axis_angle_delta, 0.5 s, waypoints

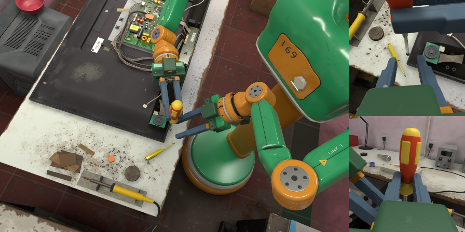R 377 -50 196, 34 94 1, 94 -34 -1, 17. L 357 -36 113, 66 -24 -71, -33 -94 1, 31. Camera 546 141 771, -27 -30 -92, -88 45 11

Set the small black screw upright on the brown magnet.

right position: 0.0 0.0 0.0; gripper: 0.0
left position: 0.9 -0.4 -0.1; gripper: 2.5
